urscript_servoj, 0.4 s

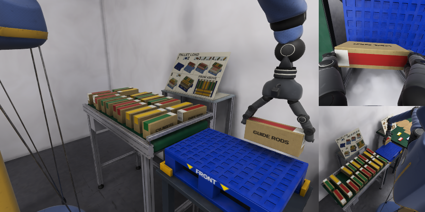R joints 89 94 -130 71 -51 12 8, 341 -1016 105, -1 1 -100, 45 89 0, 152, tips 0 -98 172, 15 99 173, -15 99 172. Torso joints 920. Base. Camera -343 -879 372, 87 39 -30, 41 -91 -2
servoj([1.5592, 1.6327, -2.2641, 1.2335, -0.8986, 0.2141, 0.1402])
rq_move(0)
set_thumb([0.000, -0.098, 0.172])
set_index([0.015, 0.099, 0.173])
set_middle([-0.015, 0.099, 0.172])
set_torso([0.920])
set_base([0.000, 0.000, 0.0000])

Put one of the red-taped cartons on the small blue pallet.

servoj([1.4911, 1.5837, -2.3248, 1.2132, -0.7656, 0.2567, 0.2043])
set_thumb([0.000, -0.068, 0.183])
set_index([0.015, 0.072, 0.182])
set_middle([-0.015, 0.073, 0.182])
set_base([0.000, 0.000, 0.0002])
